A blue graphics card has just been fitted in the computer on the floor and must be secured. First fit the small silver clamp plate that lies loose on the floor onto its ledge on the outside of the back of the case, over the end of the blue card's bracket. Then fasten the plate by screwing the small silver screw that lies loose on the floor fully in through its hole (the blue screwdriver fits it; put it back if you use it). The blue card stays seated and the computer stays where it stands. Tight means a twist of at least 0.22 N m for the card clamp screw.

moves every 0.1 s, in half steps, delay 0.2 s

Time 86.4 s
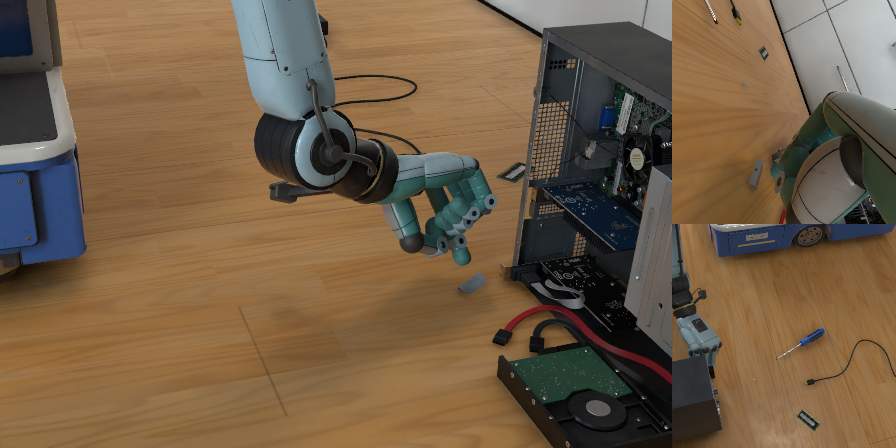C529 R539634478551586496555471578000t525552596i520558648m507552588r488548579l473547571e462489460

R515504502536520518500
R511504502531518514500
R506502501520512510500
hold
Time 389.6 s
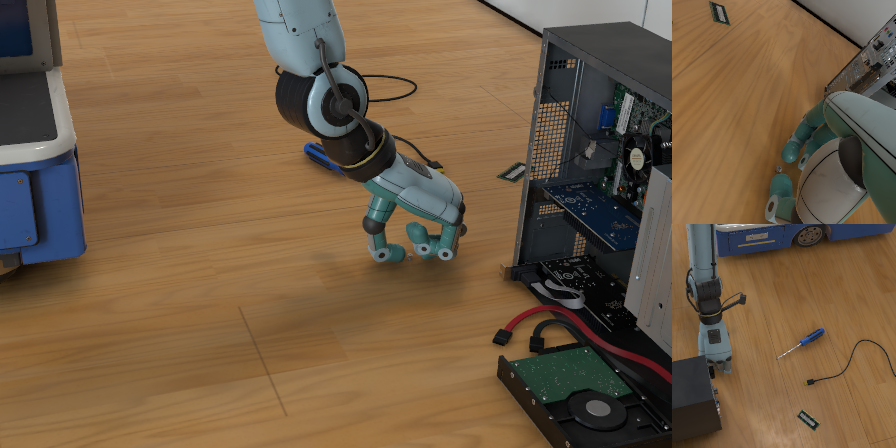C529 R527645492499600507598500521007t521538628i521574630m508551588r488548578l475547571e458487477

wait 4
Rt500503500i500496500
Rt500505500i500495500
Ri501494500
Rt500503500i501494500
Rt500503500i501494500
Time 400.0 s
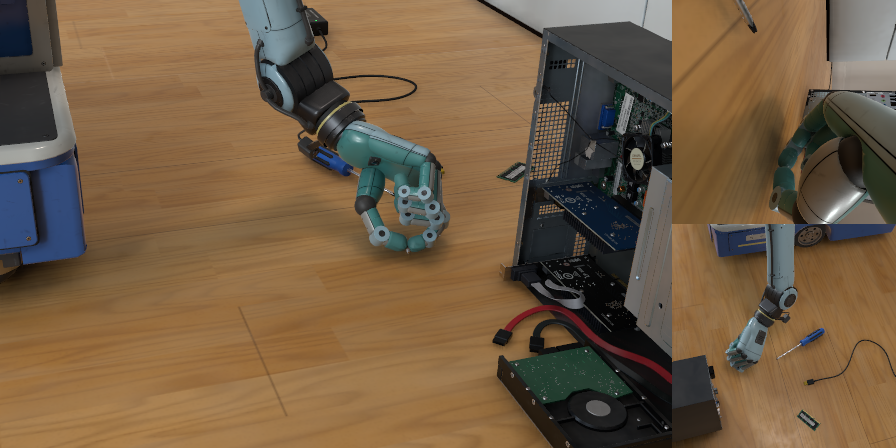C529 R527643495510567426599500514000t520546628i522564630m508552580r488549572l475548565e450501513

R510490514502490501500
R525474536506476501500
R536458555508464502500
R540450565510458504500e507438500
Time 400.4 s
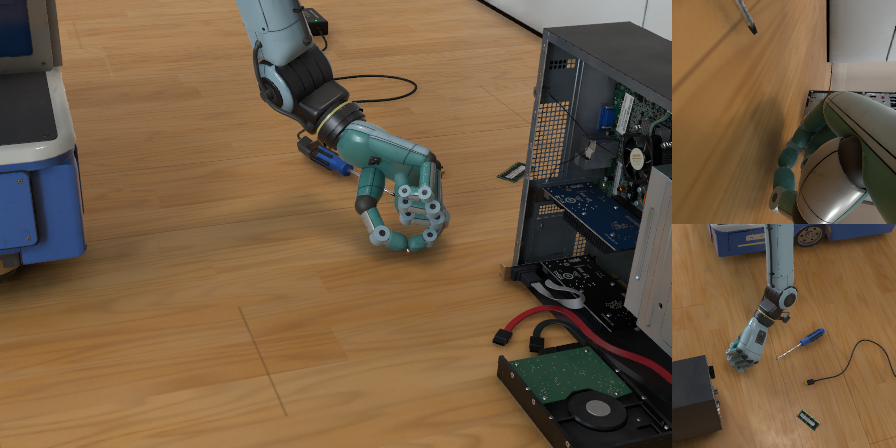C529 R528641496513568427598500518000t520546628i522564630m508552580r488549572l475548565e448501512

R536448567509456505500
R532448569509456505500i501497498
R526450568507454507500t501503498
R517452567506454509500t501504498i501496498m500500499r500500499
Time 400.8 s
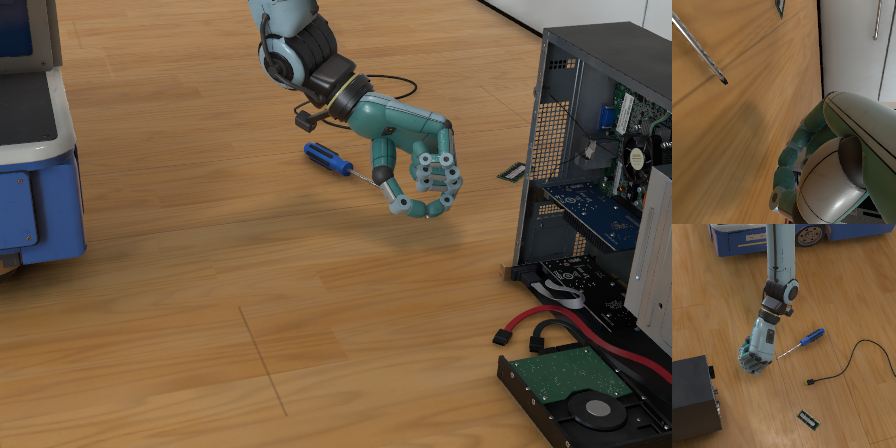C529 R535634507527571435592501539000t520546628i522564630m508552580r488549572l475548565e449492512

R512454564505454510500m500500498r500500498l500501499
R506456563504454512500m500500497r500501497l500501498
R501458559501456514500
R494462555499456516500
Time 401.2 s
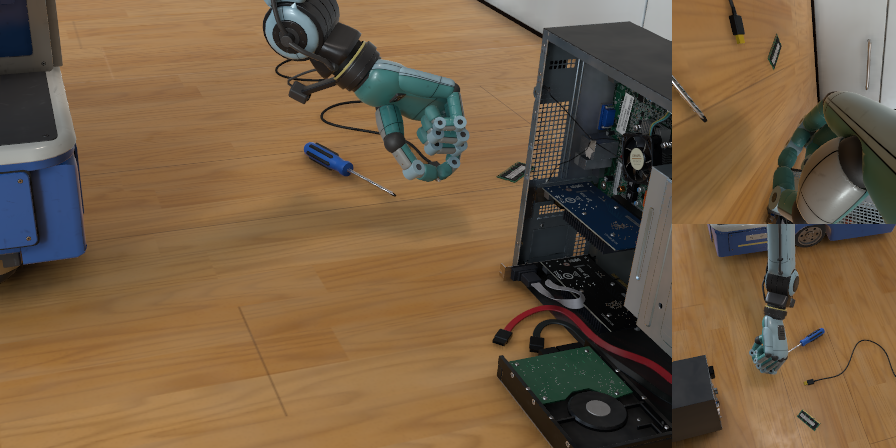C529 R538627518539574445580503560000t521546628i523564630m508553579r488550570l474549563e450482511

R490466550497456517500
R483470543497456517500
R480474537494456517500
R477478530491458518500
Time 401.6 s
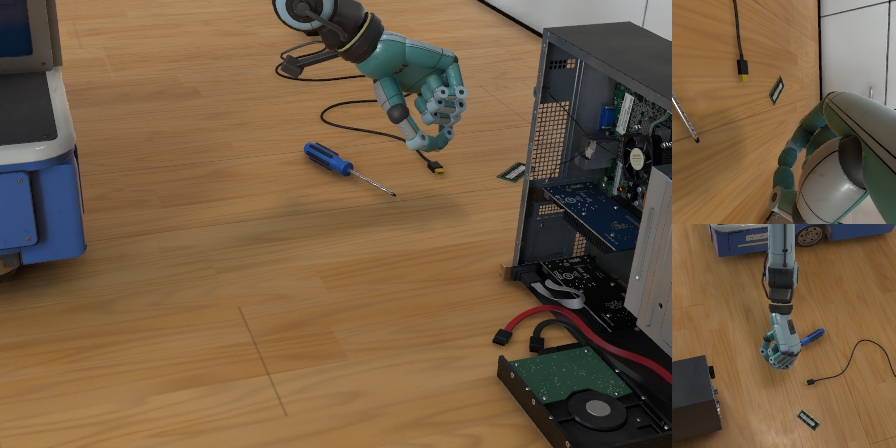C529 R537621526545576453563510577000t521546628i523564630m508552577r488550569l474549563e451474511

R474482524487458518500e501462491
R472486515484460518500
R470492507482460517500
R471494501481462519500
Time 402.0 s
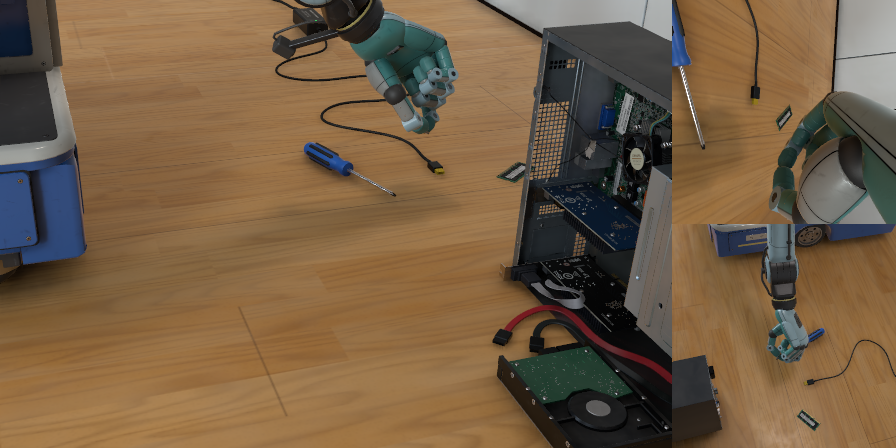C529 R533618531548577459543520588000t521546628i523564630m508552577r488550569l474549563e451467510

R469498493480462518500
R473502486476464516500
R476506478474464515500
R477508472473466514500
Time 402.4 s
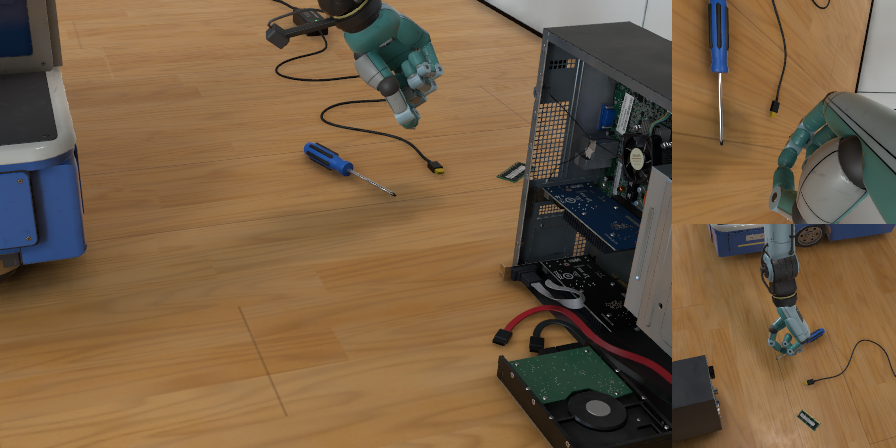C529 R529618530550577460522533592000t521546628i523564630m508552577r488550569l474549563e452463509

R482510465469466512500
R486512461468468511500e484512488
R490516456466470510500t500502499i500497498m500500501r500500501e456536480
R494518452465470507500m500500502l500500501e437554473
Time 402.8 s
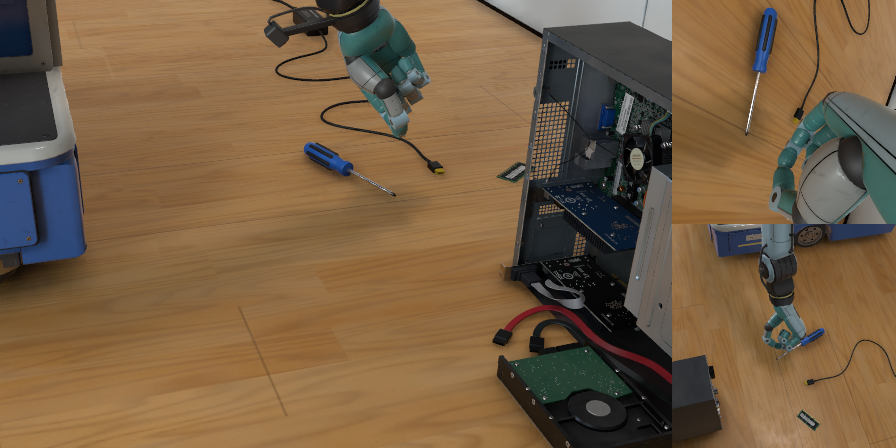C529 R526619526553574458503548588000t521546628i523564630m508552577r488550569l474549563e453463508

R499518448464472506500r500499502l500499502e429566470
R507518443463472503500t501503499m500500502e439566474
R513516440462474500500e458558481
R519518439462474497500t501504498i501496498m499500500r500500499l501500500e477550488
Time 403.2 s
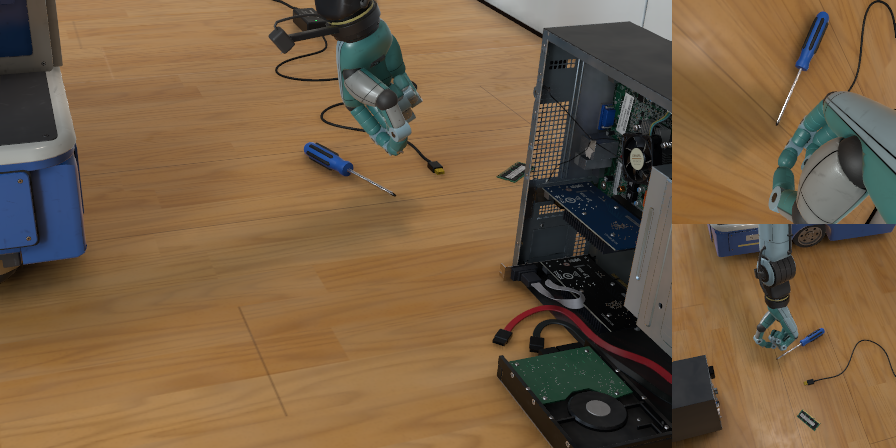C529 R526622518557568454488563577000t521546628i522564630m508552579r488549571l474548564e444471504

R525516440461476495500t500504498m500500499l501501499e490544494
R530516441460476492500m500501498r500501498e498544496
R535514444460476489500m500501498l500501498e501544498
R538514446461476488500e501546498
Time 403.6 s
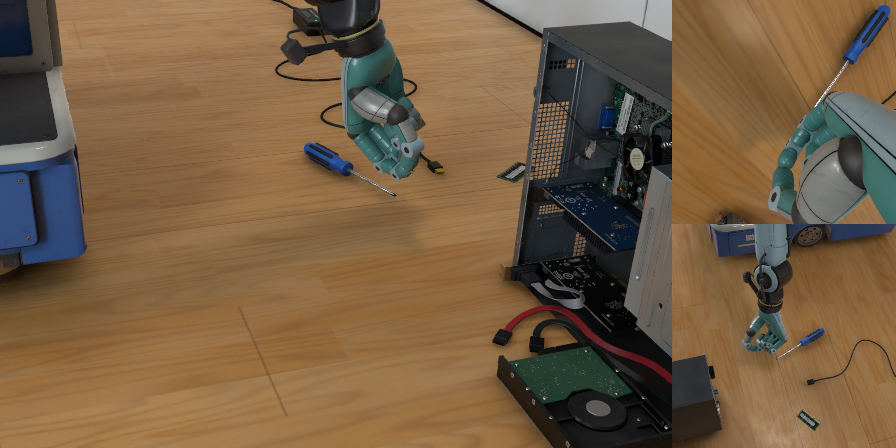C529 R529624508565557449480577561000t521546628i522564630m508553579r488550570l475548564e442478502

R544512452462476486500e503548499
R547510454463476484500e503552499
R551508459462476481500e503554499
R554506463463476480500e501556498
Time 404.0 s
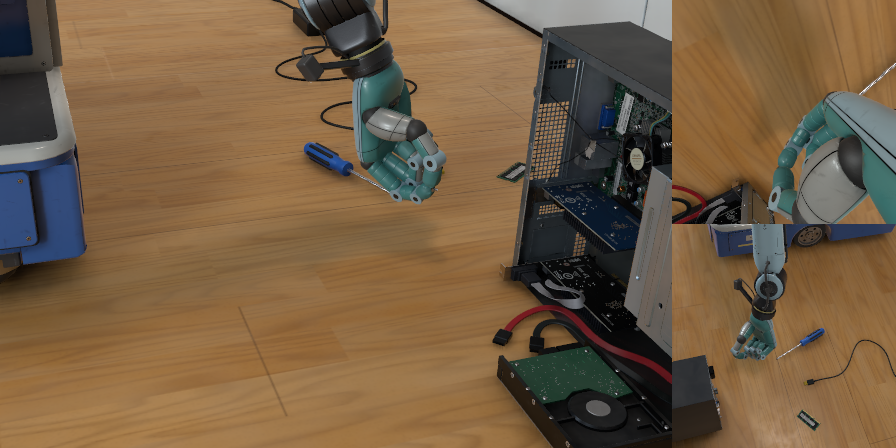C529 R536625500574542448478589541000t521546628i523564630m508553578r488550569l474549562e443485502

R555504468464476478500e499558497
R556502474467476477500e498560496
R556498481468476476500e498562496
R557496488469476474500e496562495
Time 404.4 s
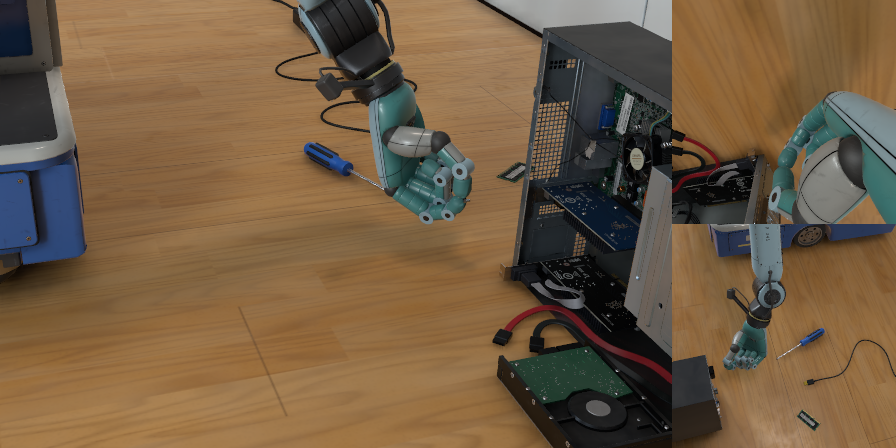C529 R545625494584524452484597520000t521546628i523564630m508553578r488550569l474549562e444493501

R552494492474478474500e498558496
R544496497476480478500e499550497
R532496498484486483500e501536498
R518498502490490489500e501522498
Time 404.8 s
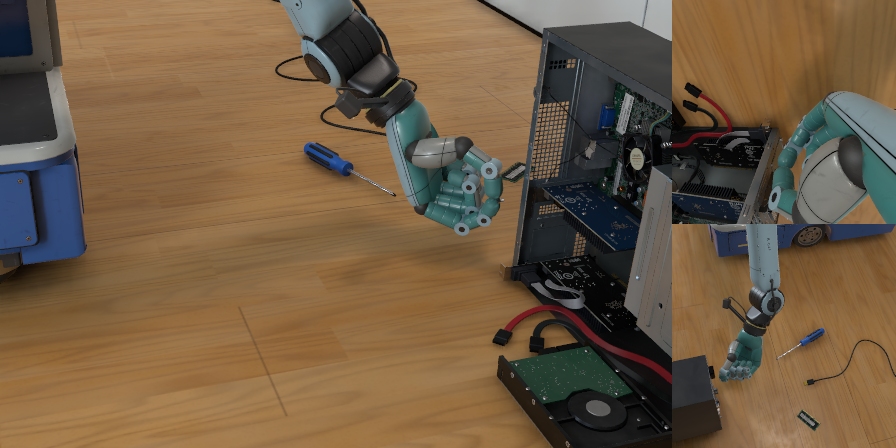C529 R554624493591506459496600504000t521546628i523564630m508553578r488550569l474549562e444502501

Re500510500
Rt500503498i500497498
R500502500t500503499m500499501r500500501l501500501
Rm500499502l501499502
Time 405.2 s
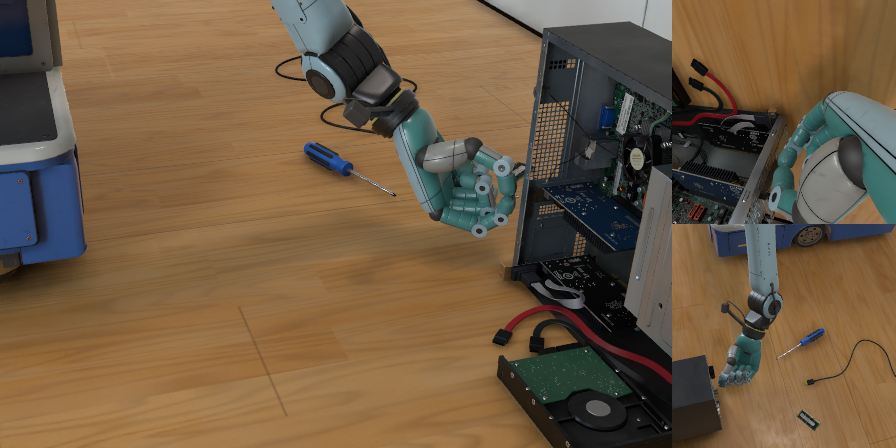C529 R556623493593500463500600500000t521546628i522564630m508553578r488550569l474549562e444504501

Rr500499502
R502500497m500500502l500499502
R505500491
R507500488e517494496
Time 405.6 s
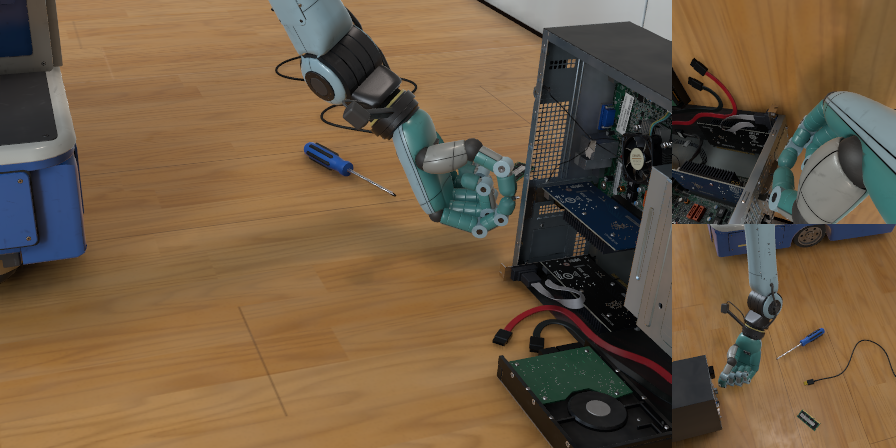C529 R557623493593500463500600500000t521546628i522564630m508552579r489549571l475548564e444504500

R510500487e521490496
R512498488e524488499
R512498491e522490499
R507500493
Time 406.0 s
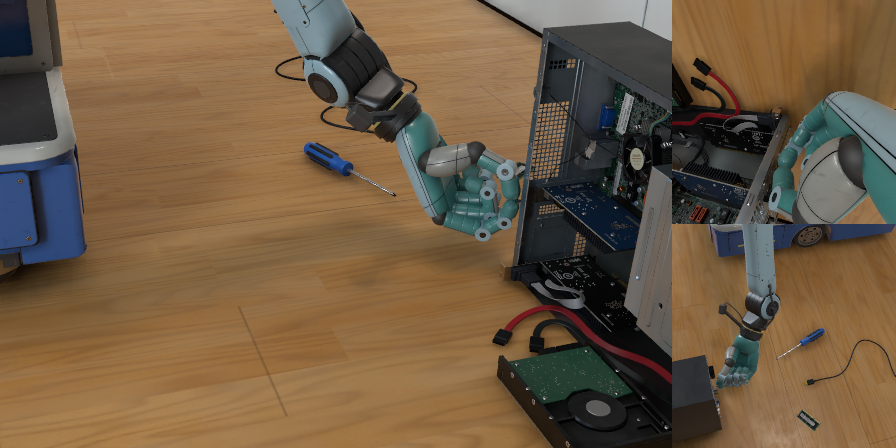C529 R558623491593500463500600500000t521546628i522564630m508552580r488549571l474548565e446503500

hold
hold
hold
hold
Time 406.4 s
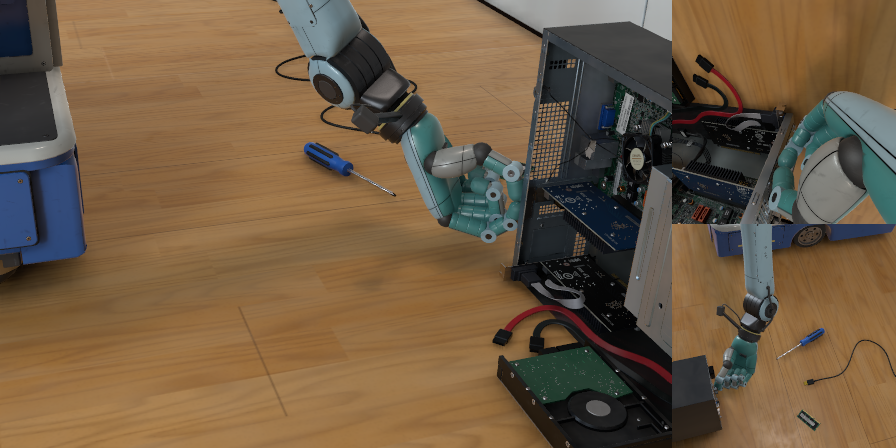C529 R559623490593500463500600500000t521546628i522564630m508552580r488549571l474548565e448503500

hold
hold
R503496499
Re511490502
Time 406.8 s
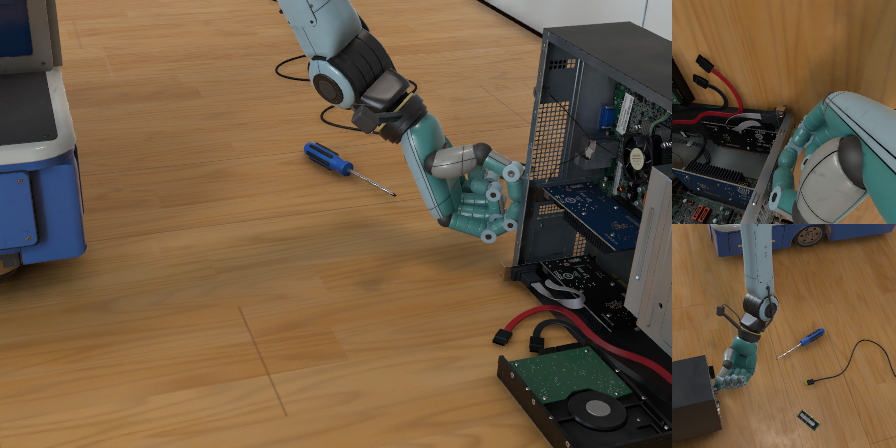C529 R559623490593500463500600500000t521546628i522564630m508552580r488549571l474548565e448503500

hold
hold
hold
hold
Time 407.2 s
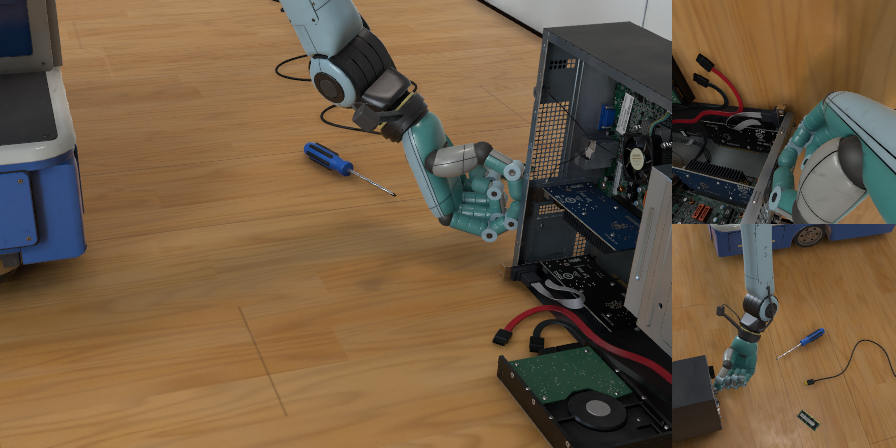C529 R559623490593500463500600500000t521546628i522564630m508552580r488549571l474548565e449502500

hold
hold
R499500497e511492502
Re511492502
hold
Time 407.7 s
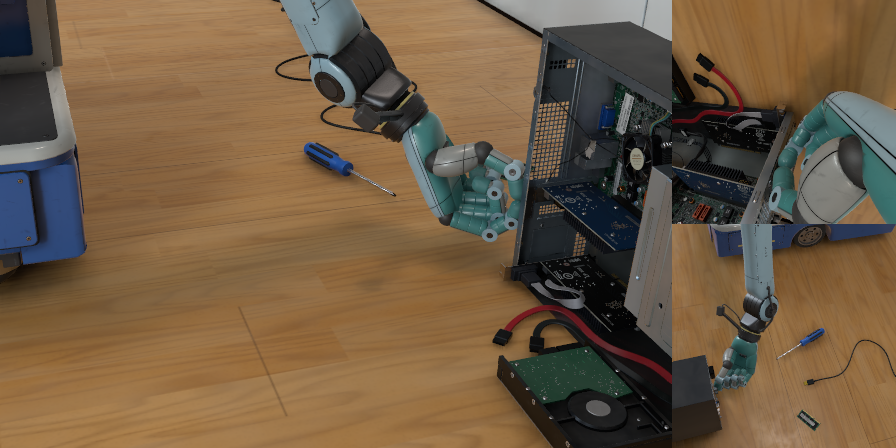C529 R559623490593500463500600500000t521546628i522564630m508552580r488549571l474548565e450501500

Rt501503498
Rt501504498m500500499l501501499
Rr499501499
Rt501504497i501496498m500500498r499501498l500501498
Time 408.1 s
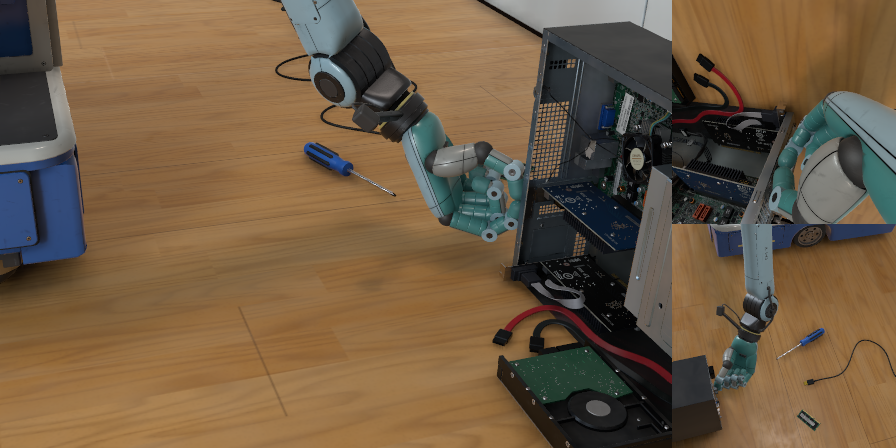C529 R559623490593500463500600500000t521546628i522564630m508552580r488549571l474548565e451501500

Rm500501498
R500500500r500501498
Rm500500499l501500499
R499500502e508494502
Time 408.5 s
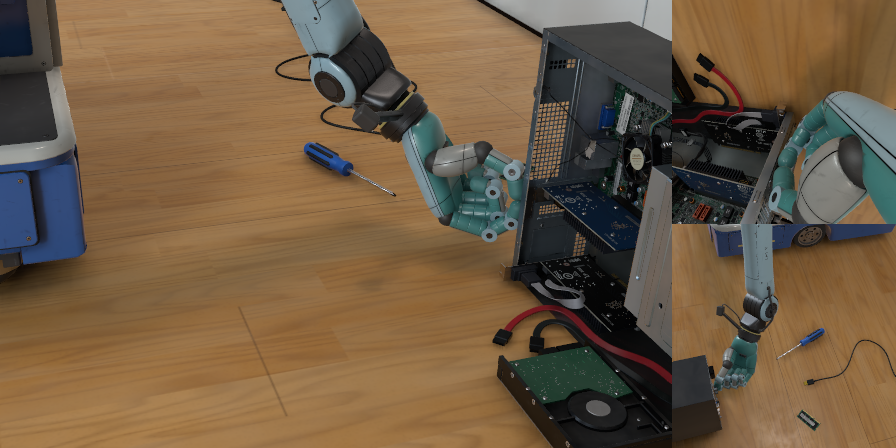C529 R559623490593500463500600500000t521546627i522564630m508553578r488550569l474549563e451501500

hold
hold
R500500500t500503499i500497499
Rm500500502r500499501l500500501
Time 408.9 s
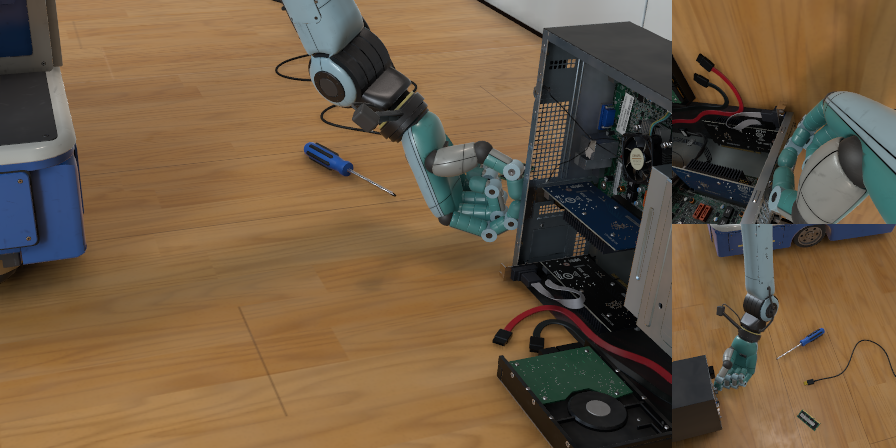C529 R559623490593500463500600500000t521546627i522564630m508553577r488551569l475549562e452500501

Rr500499502l500499502
Rm500500503
Rr500500502l501499502
R500500500502500501500
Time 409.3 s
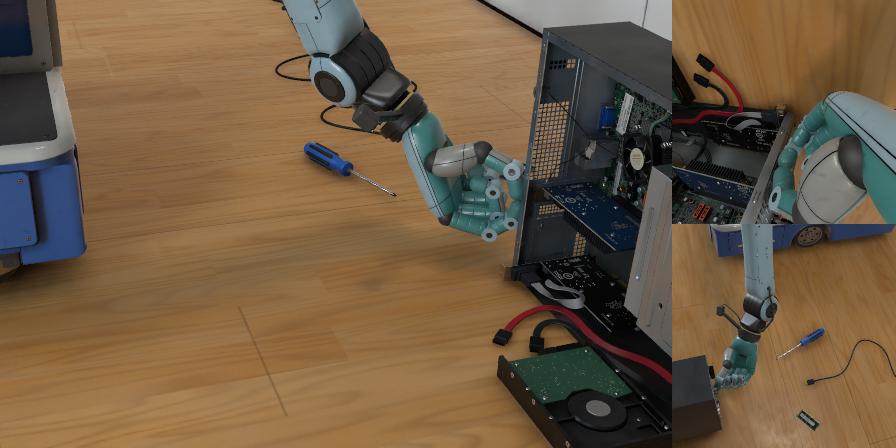C529 R559623490593500463500600500000t521546628i522564630m508552580r488550571l474548564e452500501

R500498500508502502500
R502498501513504506500
R502498501513504506500
hold
hold
